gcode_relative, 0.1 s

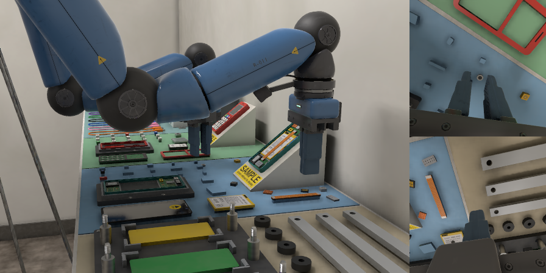R 570 -199 89, 0 0 -100, 0 -100 0, 0. L 455 167 35, -1 -1 -100, 92 39 -1, 23. Base. Camera 224 -891 314, 22 95 -22, 97 -23 0

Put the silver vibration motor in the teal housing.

T1 G91 G1 X0.0 Y0.0 Z0.0 A0.0 B0.0 C0.0 S0.1
T2 G91 G1 X0.5 Y0.6 Z-0.4
